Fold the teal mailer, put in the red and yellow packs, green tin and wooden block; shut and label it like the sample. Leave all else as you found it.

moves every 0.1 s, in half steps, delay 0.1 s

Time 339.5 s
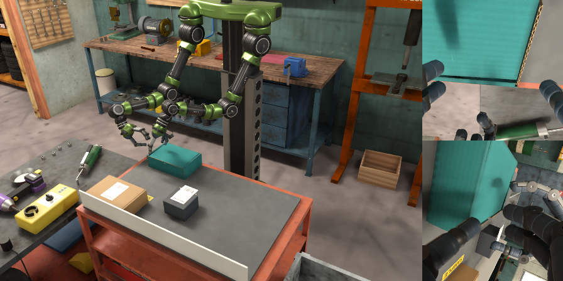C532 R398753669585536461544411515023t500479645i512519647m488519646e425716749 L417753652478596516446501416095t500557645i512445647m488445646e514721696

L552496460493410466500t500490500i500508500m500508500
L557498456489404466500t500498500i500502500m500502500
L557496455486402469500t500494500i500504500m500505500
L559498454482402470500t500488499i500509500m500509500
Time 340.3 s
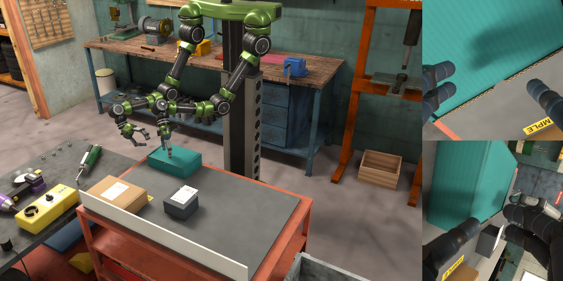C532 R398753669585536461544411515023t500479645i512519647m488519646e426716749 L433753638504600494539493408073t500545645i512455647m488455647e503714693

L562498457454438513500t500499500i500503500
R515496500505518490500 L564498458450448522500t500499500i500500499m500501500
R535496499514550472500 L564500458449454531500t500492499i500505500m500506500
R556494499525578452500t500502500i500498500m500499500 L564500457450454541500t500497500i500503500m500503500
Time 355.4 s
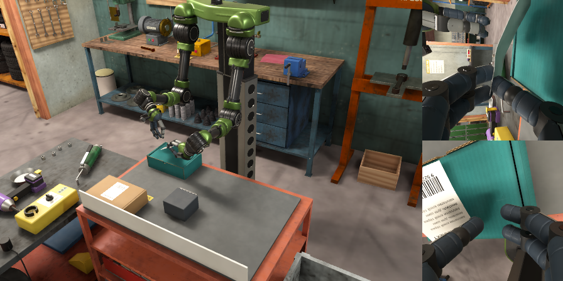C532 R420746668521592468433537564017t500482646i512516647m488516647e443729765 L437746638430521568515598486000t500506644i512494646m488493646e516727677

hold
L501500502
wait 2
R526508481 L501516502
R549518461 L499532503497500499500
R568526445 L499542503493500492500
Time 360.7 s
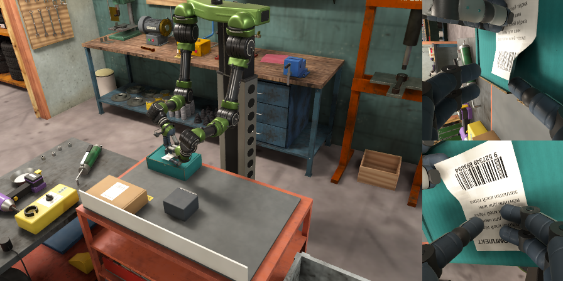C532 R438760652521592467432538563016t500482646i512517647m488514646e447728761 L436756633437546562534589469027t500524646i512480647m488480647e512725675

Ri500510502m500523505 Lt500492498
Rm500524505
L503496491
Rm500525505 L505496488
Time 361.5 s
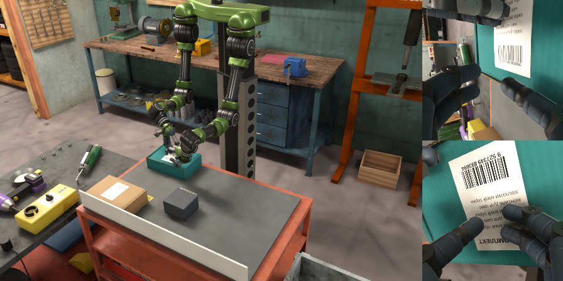C532 R438760652521592467432538563017t500482646i512518647m488515646e447728761 L437755630437547562534589468020t500517644i512480647m488480647e512725674

Ri500507502 L506500492
Rm500527505
hold
Ri500506502
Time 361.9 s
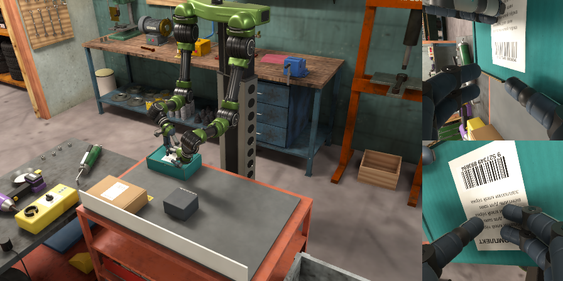C532 R438760652521592467432538563017t500482646i512518647m488515646e447728761 L438755628437547562534588468024t500521645i512480647m488480647e512724673

Rm500528505
hold
Ri500505502m500529505 L512492490
L533480471498500501500
R500506506 L560466451493498504500t500508501i500492500m500492500
R500484506i500504502m500530505 L583456444486494509500t500511501i500489500m500488500
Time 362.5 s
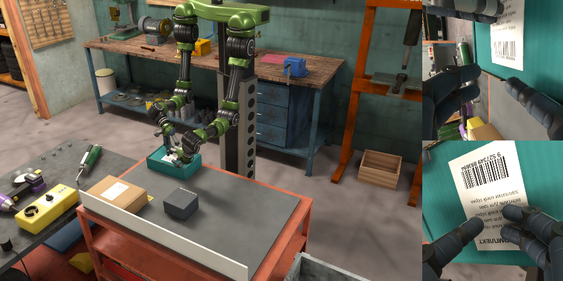C532 R438760652521592467432538563017t500482646i512518647m488515646e447728761 L439754627437547562534588468024t500521645i512480647m488480647e512724672

R503474510511494509500i500505502m500531505 L597450444478490511500t500507500i500493500m500493500
R510476512528484523500i500501500 L606446445473488513500t500511500i500488500m500488500
R515486514543476537500i500497499m500520502 L609442448470488512500t500505500i500495500m500495500
R519494515554470546500i500496498m500509501 L611442448470488512500t500512500i500488500m500488500
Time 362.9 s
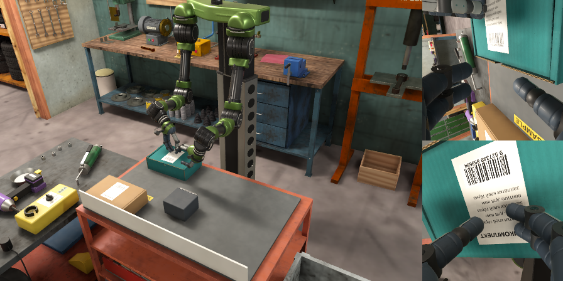C532 R439757653519594473429532563028t500482646i512522649m488534651e447728759 L453747617432549554531587461043t500531646i512471647m488471647e518725672

R517500514547474542500m500490499 L594452458475490508500t500517500i500483500m500483500
R512512511532484528500i500498499m500477497 L560470472483494505500t500519500i500481500m500481500
R507522510m500476496 Lm500486499
R502526508i500499500 L508494499t500507499
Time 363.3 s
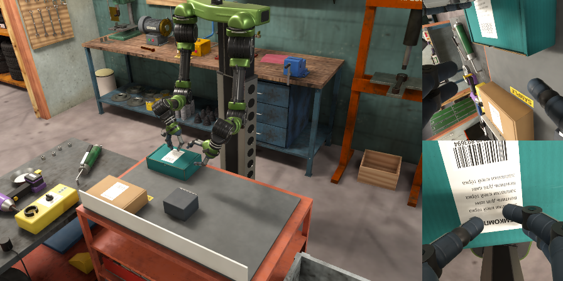C532 R441758655499600499417500556026t500482646i512518647m488534650e447723747 L469740609426552543529582450077t500548646i512454647m488454647e524726673

R500526506m500492498
R499524504
R501520504t500499500m500498499
L501500502
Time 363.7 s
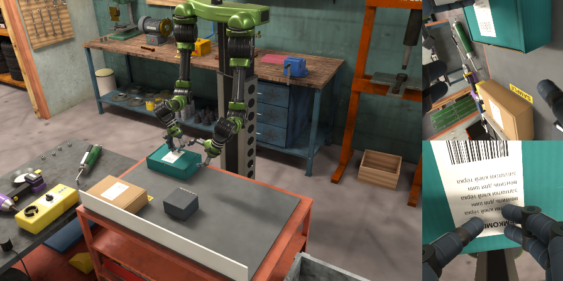C532 R441761656497600501417497556018t500483645i512517647m488518647e448723747 L470739609426553542529581449090t500554645i512447647m488447646e525726673

R499508504
R499488504t500498501m500497500
R491474492t500497501
R480468471
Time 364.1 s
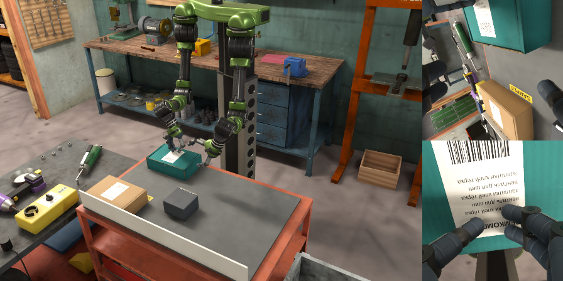C532 R441761656497600502417497555018t500483645i512517647m488518647e448723747 L470739609426552542529581449091t500555645i512447647m488447646e524726673

R471478455t500499500m500500499
R471500455t500501500m500501500
R479518467t500501500m500501500
R488524483
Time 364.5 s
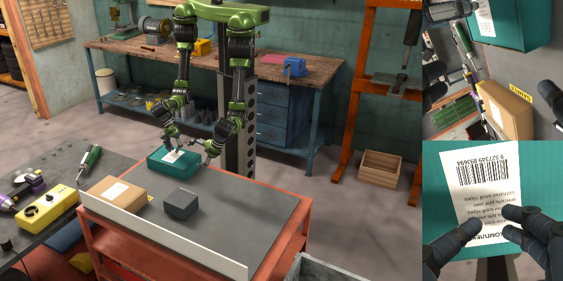C532 R438758650497600502417497555019t500481646i512517647m488517646e446720741 L470739609426552542529581449091t500555645i512447647m488447646e525727673

R494524495
R498522501
R499518504
R499516504
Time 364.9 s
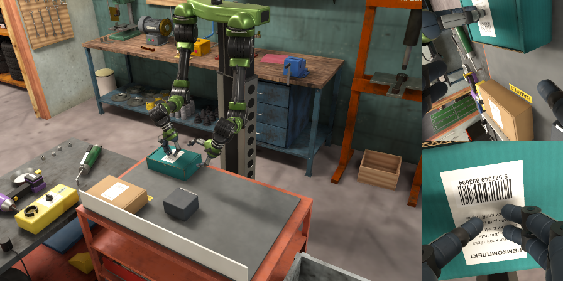C532 R436761647497600501417497556018t500482645i512517647m488517646e445719739 L470739609426552542529581449091t500555645i512447647m488447646e525727673

R499506504
R497486505
R491472492t500498501
R478466471
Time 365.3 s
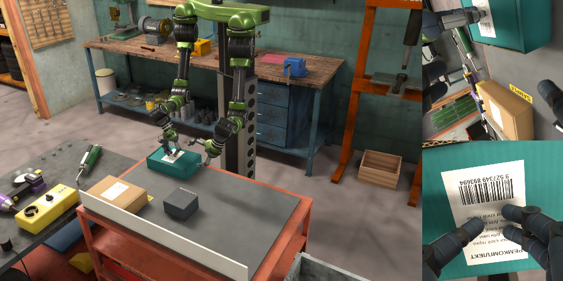C532 R436761647498600501417497556018t500482645i512517647m488517646e445719739 L470739609426552542529581449091t500555645i512447647m488447646e525726673

R471476457
R471500457t500501500
R480518469
R488524483
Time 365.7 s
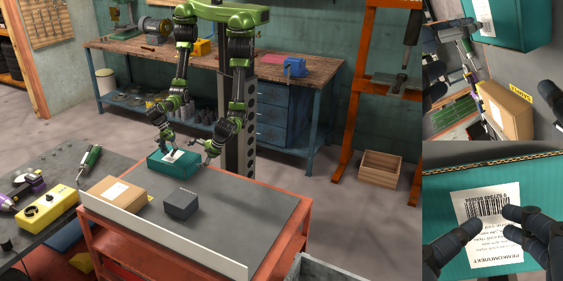C532 R432758642497600502417497556019t500481646i512517647m488517646e442715733 L470739609426552542529581449091t500555645i512447647m488447646e525727673

R496524493
R498522501
R501518502t500499500
hold
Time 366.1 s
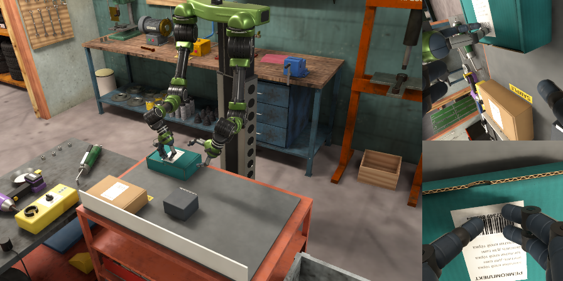C532 R431762639497600502417497555017t500483645i512517647m488517646e442713731 L470739609426552542529581449091t500555645i512447647m488447646e525727673

R499502504
R499482504
R499474504t500497502
R499472504t500498501
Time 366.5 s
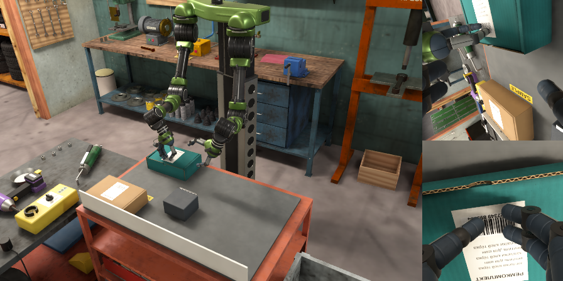C532 R431762639497600501417497555017t500483645i512517647m488517646e442713731 L470739609426552542529581449091t500555645i512447647m488447646e525727673

hold
Rt500501500
hold
hold
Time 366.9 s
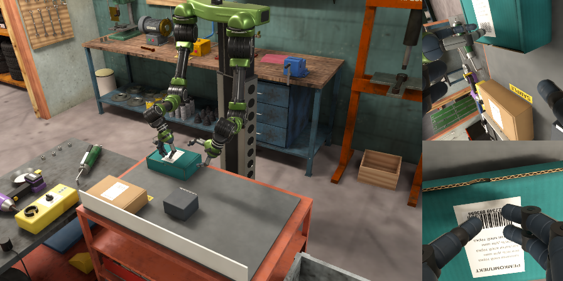C532 R431758639497600502417497556019t500481646i512517647m488517646e442713731 L470739609426552542529581449091t500555645i512447647m488447646e525727673

hold
hold
R492476513t500496500i500503500m500503500
R479454526
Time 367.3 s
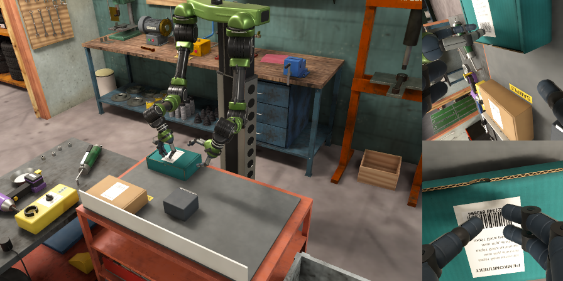C532 R431758639497600502417497556018t500482646i512517647m488517646e442713731 L470739609426552542529581449091t500555645i512447647m488447646e525727673

R456440552t500488499i500512500m500511500
R434440576t500498499i500503500m500503500
R417444594t500491500i500510500m500510500
R409444603t500497500i500503500m500504500
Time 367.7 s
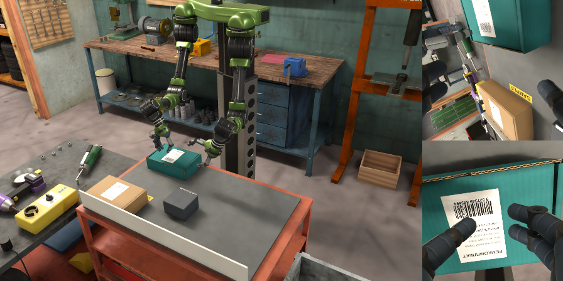C532 R426751645497600501417497556033t500474645i512525647m488524647e440715734 L470739609426552542529581449091t500555645i512447647m488447646e525727673

R406444606498502501500t500489500i500511500m500512500
R410448600496504501500t500483500i500517500m500517500
R436462575t500476500i500524500m500524500
R463478543498502501500i500520500
